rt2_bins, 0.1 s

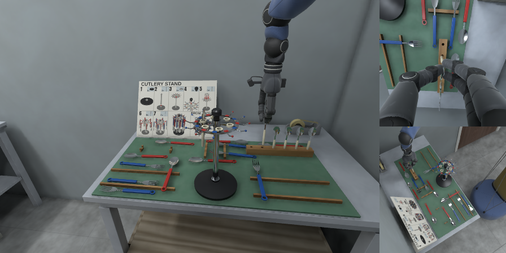R 822 -499 178, 0 0 -100, 100 0 0, 0, tips 0 -8 176, 15 8 178, -15 10 177. Base. Camera 76 -320 504, 88 16 -44, 15 -99 -5

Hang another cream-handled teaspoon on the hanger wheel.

0 128 131 135 128 128 128 255 128 128 128 128 128 128 128 128 128 128 128 128
